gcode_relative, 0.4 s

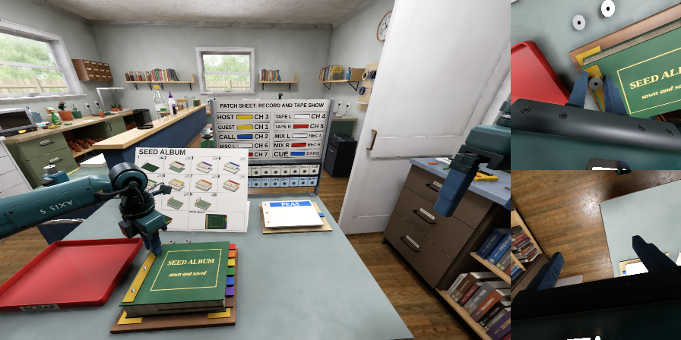R 330 -366 304, 0 0 -100, 0 100 0, 110. L 474 253 82, 1 -1 -100, -57 -82 1, 26. Base. Camera 121 -4 473, 90 -4 -43, -4 -100 0

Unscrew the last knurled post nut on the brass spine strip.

T2 G91 G1 X0.0 Y0.0 Z0.0 A0.0 B0.0 C2.5 S14.5
